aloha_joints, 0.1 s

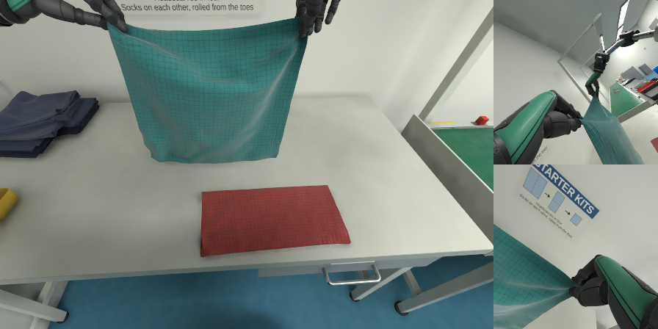R joints 155 42 -133 110 75 -51 72, 574 -158 1193, 33 0 -94, 94 0 33, 0, tips 16 44 124, 23 51 126, 3 46 125, -12 47 122, -28 49 109. L joints 74 46 -41 69 143 -74 -67, 570 165 1201, 12 -77 -62, -5 62 -78, 0, tips 14 -49 124, 22 -54 127, 2 -47 126, -12 -47 121, -27 -49 110. Torso joints 266. Base. Head -6 41. Camera 128 -8 1319, 68 -7 -73, -10 -100 1
[1.291, 0.798, -0.723, 1.211, 2.501, -1.285, -1.174, 0.00, 0.014, -0.049, 0.124, 0.022, -0.054, 0.127, 0.002, -0.047, 0.126, -0.012, -0.047, 0.121, -0.027, -0.049, 0.110, 2.700, 0.738, -2.318, 1.917, 1.315, -0.892, 1.257, 0.00, 0.016, 0.044, 0.124, 0.023, 0.051, 0.126, 0.003, 0.046, 0.125, -0.012, 0.047, 0.122, -0.028, 0.049, 0.109, 0.266, 0.000, 0.000, 0.000, -0.099, 0.720]

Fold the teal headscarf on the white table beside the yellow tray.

[1.292, 0.796, -0.724, 1.207, 2.502, -1.287, -1.175, 0.00, 0.020, -0.080, 0.108, 0.019, -0.031, 0.117, 0.005, -0.038, 0.120, -0.012, -0.047, 0.121, -0.027, -0.049, 0.110, 2.699, 0.736, -2.318, 1.915, 1.316, -0.892, 1.256, 0.00, 0.019, 0.074, 0.108, 0.019, 0.031, 0.117, 0.005, 0.038, 0.121, -0.012, 0.047, 0.122, -0.028, 0.050, 0.109, 0.266, -0.007, 0.052, 0.002, -0.098, 0.722]
